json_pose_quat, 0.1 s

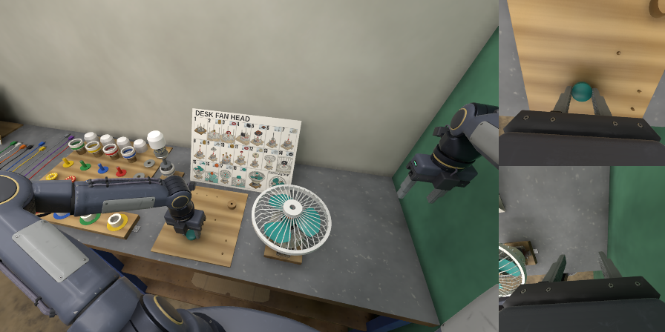R 476 -346 253, 0 0 -100, -1 -100 0, 62. L 362 277 30, 0 0 -100, -1 -100 0, 38. Base. Camera 52 16 712, 69 14 -71, 19 -98 0
{"right": {"position": [0.476, -0.346, 0.253], "rotation": [0.001, -1.000, 0.006, 0.001], "gripper": 0.062}, "left": {"position": [0.362, 0.277, 0.030], "rotation": [0.000, -1.000, 0.005, 0.002], "gripper": 0.038}, "base": [0.000, 0.000, 0.000]}

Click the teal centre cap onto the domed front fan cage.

{"right": {"rotation": [0.001, -1.000, 0.006, 0.000]}, "left": {"position": [0.362, 0.277, 0.036], "rotation": [-0.001, -1.000, 0.005, 0.002], "gripper": 0.028}}
